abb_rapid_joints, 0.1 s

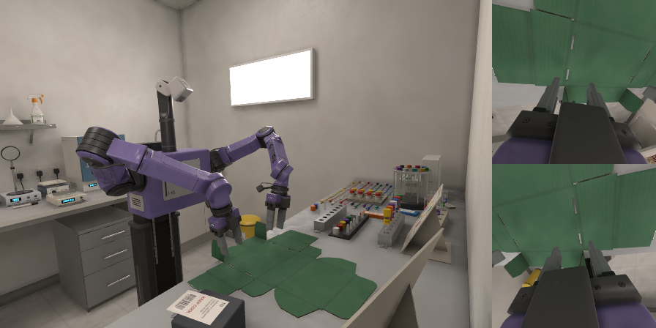R joints 126 31 48 108 -42 -59 77, 476 -82 875, 2 23 -97, -10 -97 -24, 54. L joints 124 39 48 103 -37 -68 57, 498 140 875, -3 -23 -97, -10 -97 24, 54. Torso joints 668. Base. Camera 1050 -680 1262, -63 76 -14, 77 64 -4
T_ROB_R: MoveAbsJ [126.0,31.3,48.0,108.2,-41.8,-59.2,76.8], vmax, fine, tool0;
T_ROB_R: g_MoveTo 53.5;
T_ROB_L: MoveAbsJ [123.7,38.6,47.7,103.1,-37.2,-67.8,57.4], vmax, fine, tool0;
T_ROB_L: g_MoveTo 53.5;
Set_torso [668.4];
Set_base [0.0,0.0,0.0];

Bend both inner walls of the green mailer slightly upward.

T_ROB_R: MoveAbsJ [126.6,36.1,43.0,106.3,-43.2,-65.0,72.6], vmax, fine, tool0;
T_ROB_R: g_MoveTo 57.5;
T_ROB_L: MoveAbsJ [122.4,40.6,44.5,96.7,-39.2,-72.4,52.5], vmax, fine, tool0;
T_ROB_L: g_MoveTo 57.5;
